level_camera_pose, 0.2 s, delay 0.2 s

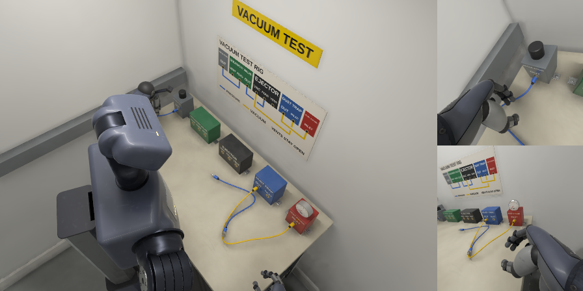R 154 1113 270, -41 67 62, 76 -13 63, 26, tips 15 26 125, 24 67 125, 6 68 125, -10 40 66, -21 39 60. L -302 1117 1083, 6 99 -15, 17 -16 -97, 26, tips 15 -26 124, 24 -67 125, 6 -67 125, -10 -40 66, -21 -39 59. Base. Camera 1246, 1 79 61, 100 -1 0
R538778317459567562576487563026t500500500i500500500m500500500r500500500l500500500 L424779521506599485517484403026t500500500i500500500m500500500r500500500l500500500 B500500500

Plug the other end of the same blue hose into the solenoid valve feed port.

R539778317459567562576487563026m500499500 L423780512510598483487484402026m500500501l500499499
